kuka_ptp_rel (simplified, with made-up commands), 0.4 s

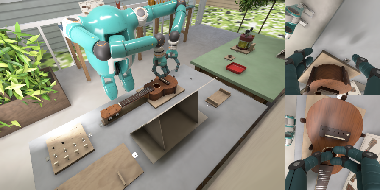R joints 94 12 -70 77 76 -88 62, 437 133 117, 11 5 -99, 92 37 12, 0, tips 0 -9 131, 12 10 132, -12 2 128. L joints 58 98 -72 134 -102 47 94, 332 306 59, 18 -21 -96, 76 64 0, 89, tips 0 54 145, 12 -53 147, -12 -53 147. Torso joints 478. Base. Camera 1004 -347 646, -63 37 -68, 54 84 -3

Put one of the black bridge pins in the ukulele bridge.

R: PTP_REL {A1 -0.17, A2 -6.40, A3 -1.08, A4 -7.53, A5 -2.17, A6 2.14, A7 1.36}
R: GRIP(0.4)
L: PTP_REL {A1 -0.01, A2 -0.01, A3 -0.01, A4 -0.04, A5 0.03, A6 -0.01, A7 -0.05}
L: GRIP(89.3)
